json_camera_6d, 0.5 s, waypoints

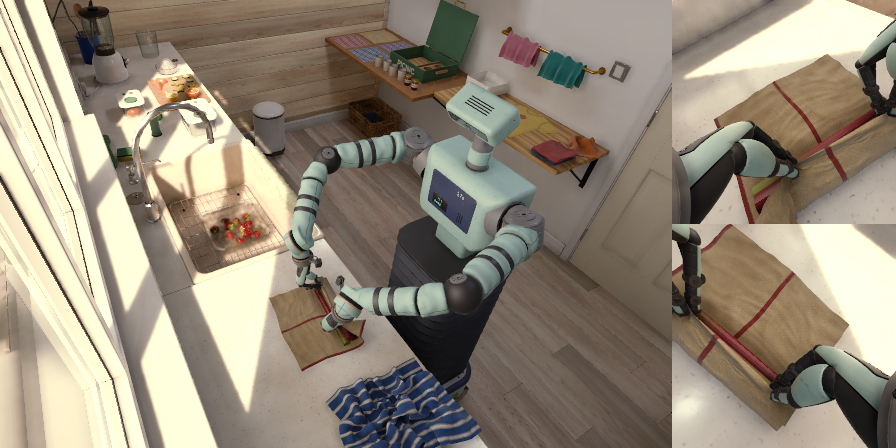R -56 199 1438, 65 43 62, -68 70 23, 0, tips 12 35 105, 19 42 105, 4 44 105. L 3 294 1334, 27 25 93, 79 -61 -7, 0, tips 12 -34 106, 18 -44 106, 4 -42 106. Base. Camera 2063, 6 -74 -67
{"right": {"position": [-0.056, 0.199, 1.438], "rotation": [0.331, 0.571, -0.751, -0.679, 0.697, 0.230], "gripper": 0.000, "thumb": [0.012, 0.035, 0.105], "index": [0.019, 0.042, 0.105], "middle": [0.004, 0.044, 0.105]}, "left": {"position": [0.003, 0.294, 1.334], "rotation": [-0.549, -0.755, 0.358, 0.791, -0.608, -0.068], "gripper": 0.000, "thumb": [0.012, -0.034, 0.106], "index": [0.018, -0.044, 0.106], "middle": [0.004, -0.042, 0.106]}, "base": [0.000, 0.000, 0.000]}

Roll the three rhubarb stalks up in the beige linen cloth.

{"right": {"position": [-0.058, 0.201, 1.440], "rotation": [0.331, 0.571, -0.751, -0.680, 0.697, 0.230], "gripper": 0.000, "thumb": [0.015, 0.058, 0.094], "index": [0.016, 0.029, 0.099], "middle": [0.004, 0.038, 0.102]}, "left": {"position": [0.001, 0.303, 1.338], "rotation": [-0.566, -0.740, 0.364, 0.752, -0.644, -0.139], "gripper": 0.000, "thumb": [0.016, -0.062, 0.094], "index": [0.016, -0.028, 0.099], "middle": [0.004, -0.035, 0.102]}, "base": [0.000, 0.000, 0.000]}
